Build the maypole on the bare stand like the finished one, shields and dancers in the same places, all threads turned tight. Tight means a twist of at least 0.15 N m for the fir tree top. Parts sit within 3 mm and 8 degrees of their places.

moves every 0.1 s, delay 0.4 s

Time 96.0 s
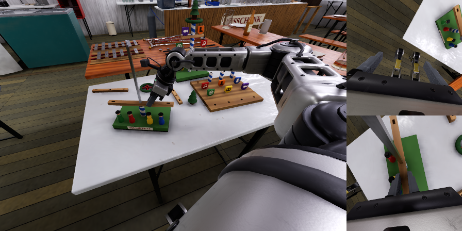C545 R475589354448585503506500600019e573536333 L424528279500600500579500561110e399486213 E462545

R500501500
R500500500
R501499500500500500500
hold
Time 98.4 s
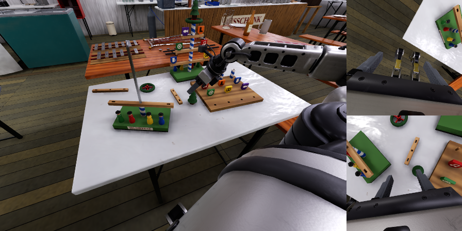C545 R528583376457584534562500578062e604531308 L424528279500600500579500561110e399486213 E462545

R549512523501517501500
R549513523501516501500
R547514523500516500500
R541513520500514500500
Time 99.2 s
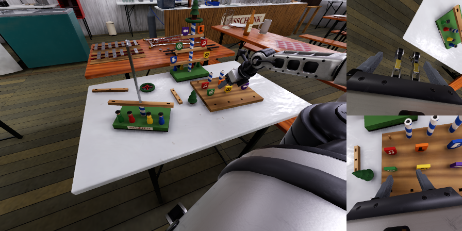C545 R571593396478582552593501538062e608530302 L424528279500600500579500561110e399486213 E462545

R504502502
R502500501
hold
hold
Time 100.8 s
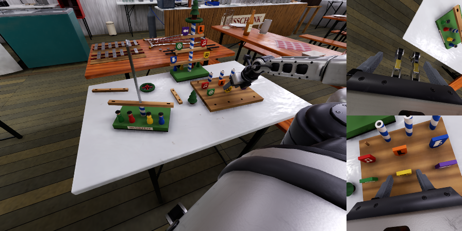C545 R579602404484582555596500528062e604532308 L424528279500600500579500561110e399486213 E462545

hold
hold
R500500500500500500460
R500500500500500500460
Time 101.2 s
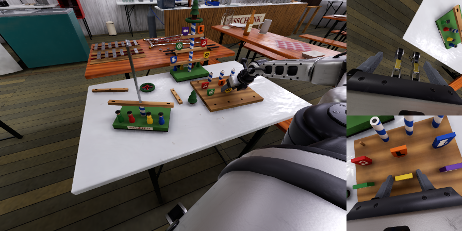C545 R578605406484582555596500528062e602533311 L424528279500600500579500561110e399486213 E462545

R500500500500500500460
R500500500500500500490
R500501500500500500490
R500501500500500500490
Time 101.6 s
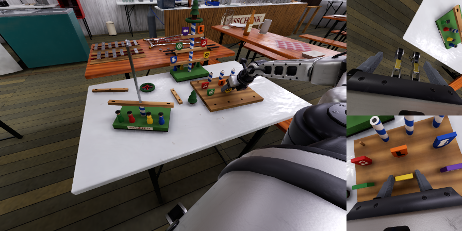C545 R578605406484582555596500528039e602533311 L424528279500600500579500561110e399486213 E462545

hold
hold
hold
hold
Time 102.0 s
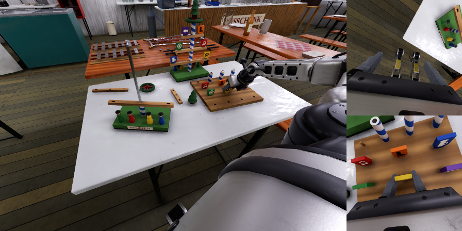C545 R578605406484582555596500528039e602533311 L424528279500600500579500561110e399486213 E462545

R500494500
R500485500
R497476498
R492473494501499500500
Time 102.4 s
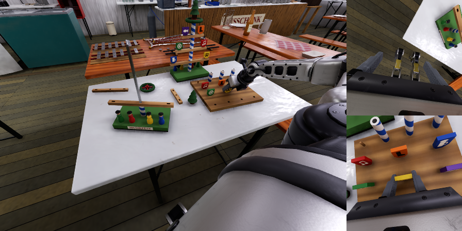C545 R578605406484582555596500528039e602533311 L424528279500600500579500561110e399486213 E462545

R482477488501498500500
R472483481501498500500
R464486475502497501500e508501487 Le500499500
R459486471503496501500
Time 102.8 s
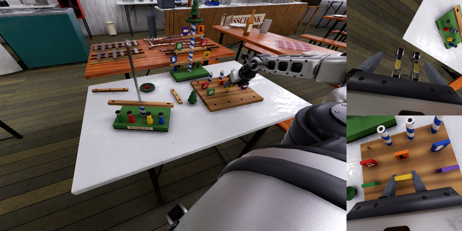C545 R576596405484582556596500528039e605531308 L424528279500600500579500561110e399486213 E462545

R457485470503496502500
R457487469502496501500
R456487470502496501500
R456487471501497501500
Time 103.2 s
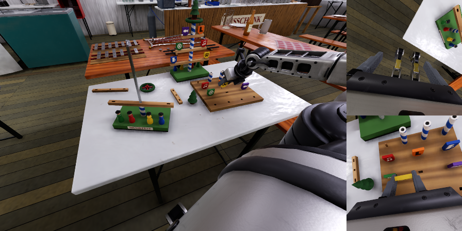C545 R561589394481579558595499533039e608531302 L424528279500600500579500561110e399486213 E462545

R456487471501497501500
R455488471501497501500
R455489472501498501500
R454490474
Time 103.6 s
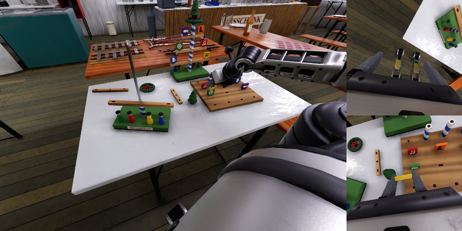C545 R542583381477577559593500537039e608530302 L424528279500600500579500561110e399486213 E462545

R454491474500499500500
R453492474
R453493475499500500500e463501537
R452494476e457499538
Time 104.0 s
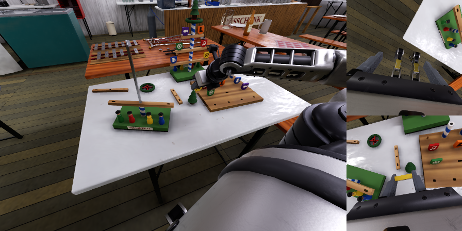C545 R522578368474576559592500540039e603531310 L424528279500600500579500561110e399486213 E462545

R452495477499501499500e449498537
R452495478498502499500e444499533
R451496479497502499500e440498527
R450497480497503499500e437498522
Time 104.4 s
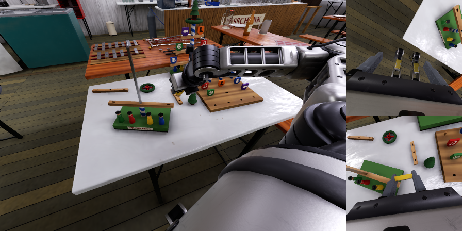C545 R501575357474577559591500540039e587532326 L424529279500600500579500561110e399486213 E462545

R450498484498504499500e435497514
R449499489498506500500e436497507
R448500496498509500500
R449502504498511500500
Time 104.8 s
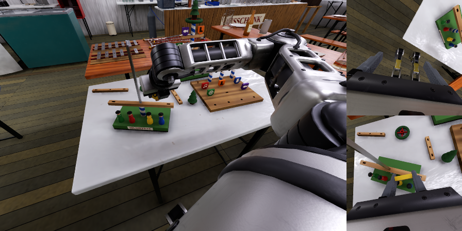C545 R479573348478579557593500537039e560531338 L424528279500600500579500561110e399486213 E462545

R453503516498514500500
R459504525499516500500
R468505528500515501500
R478505528500513501500
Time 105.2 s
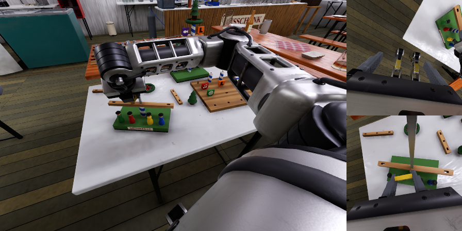C545 R456574346486581557597500524039e532531339 L424529279500600500579500561110e399486213 E462545

R486504524500510501500
R492502517500506500500
R496501511501503500500
R498500506501502500500
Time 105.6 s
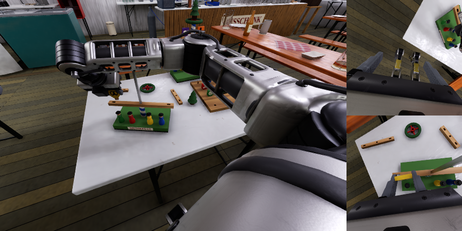C545 R442576357500582557600500500039e514532333 L424529279500600500579500561110e399486213 E462545

hold
hold
hold
hold
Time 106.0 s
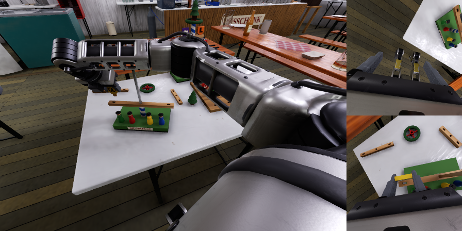C545 R439576362504582557600500493039e509532331 L424529279500600500579500561110e399486213 E462545

hold
R498504496500499501500
R496508492
R496510491501499501500
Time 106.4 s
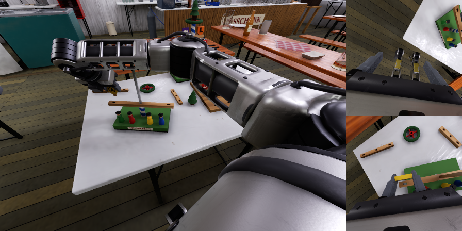C545 R439576362504582557600500493039e509532331 L424529279500600500579500561110e399486213 E462545

R496510492501499501500
R497509495
R499507498
R500507500
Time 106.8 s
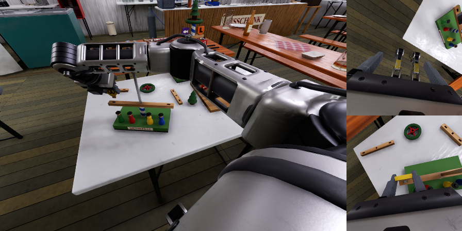C545 R438579360502582558600501495039e509534331 L424529279500600500579500561110e399486213 E462545

R500508501
R500506501500501499500
R500504500
R500503500
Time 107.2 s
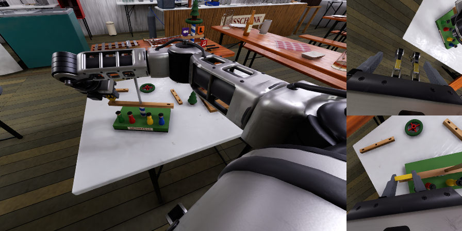C545 R437583358502581558600502495039e508536331 L424529279500600500579500561110e399486213 E462545

hold
hold
hold
R500499500500500500510
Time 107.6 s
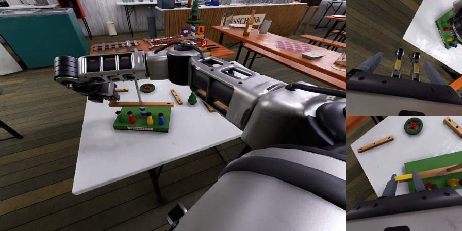C545 R437585359503581558600501494039e507537330 L424529279500600500579500561110e399486213 E462545

hold
hold
R500500500
hold
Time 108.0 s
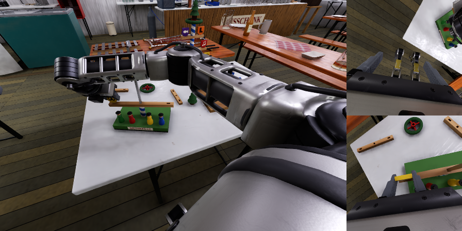C545 R437585359503581558600501494047e507537330 L424529279500600500579500561110e399486213 E462545

hold
R500495496
R500488491
R502480486500498500500
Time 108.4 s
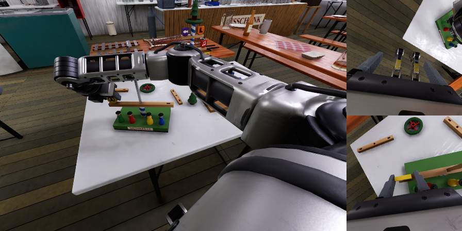C545 R437585359503581558600501494049e507537330 L424529279500600500579500561110e399486213 E462545

R506476482500495500500
R516478483500489500500
R526482485500482499500
R535483485500476499500
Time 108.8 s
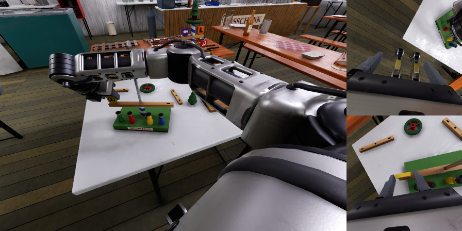C545 R437580355502581558600501495049e508534331 L424529279500600500579500561110e399486213 E462545

R539483484500472500500
R541483485501471500500e567491510
R541482488501471500500
R541482491501471501500
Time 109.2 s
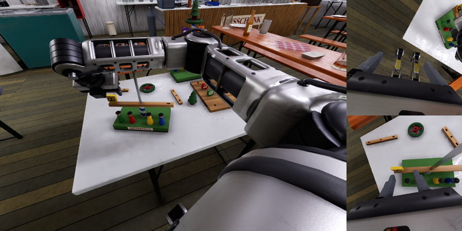C545 R448571348487581557598500521049e524530337 L424529279500600500579500561110e399486213 E462545

R542481495501471501500
R543481497502472502500
R543481497502472503500
R545482491502472504500
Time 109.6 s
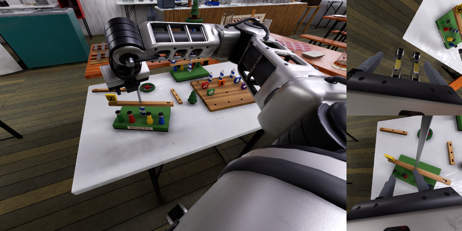C545 R466562342463580548579501561049e554527339 L424528279500600500579500561110e399486213 E462545

R545483485502473506500
R544486479503476507500
R542488475503479507500
R536490475502482506500e535507449
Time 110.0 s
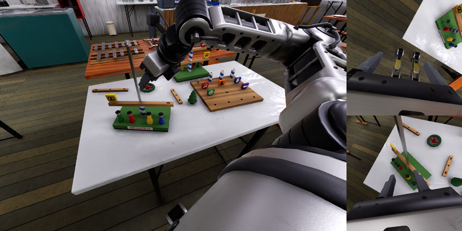C545 R485553339442576529546501589049e587529325 L424528279500600500579500561110e399486213 E462545

R529492478501486505500e523510457
R521495484500490504500e514509470
R514497489500493503500e507506481
R508499494500496501500
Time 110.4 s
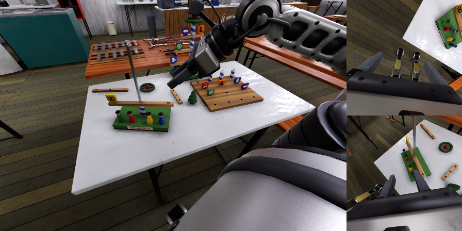C545 R504547329427568512516500599049e609531301 L424528279500600500579500561110e399486213 E462545

R504500497500498500500
hold
hold
hold
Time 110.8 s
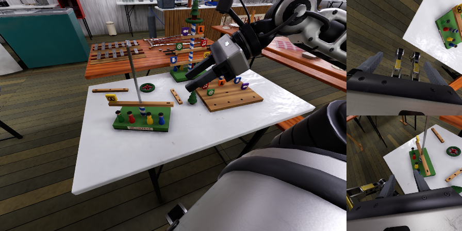C545 R511546324423564504505500600049e613534291 L424528279500600500579500561110e399486213 E462545

B499500502
B499500509
B500500518
B501500528
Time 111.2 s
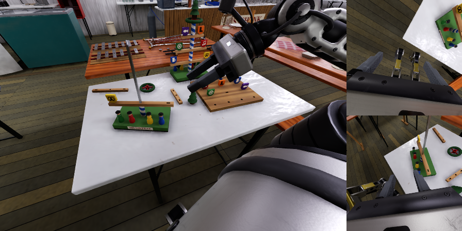C545 R511546324423564503504500600049e613534291 L424528279500600500579500561110e399486213 E462545

B500500537
B500500545
R499500499 L500500499 B500500553
B500500560
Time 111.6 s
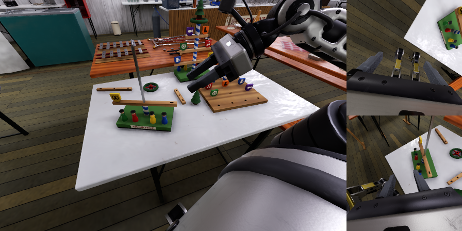C545 R511546324423564503504500600049e613534291 L424528279500600500579500561110e399486213 E462545

L499500499 B500500565
B500500570
B500500574
B500500577
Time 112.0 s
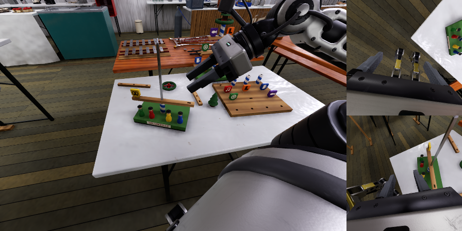C545 R511546324423564503504500600049e613534291 L424528279500600500579500561110e399486213 E462545

B500500579
B500500579
B500500578
B500500575
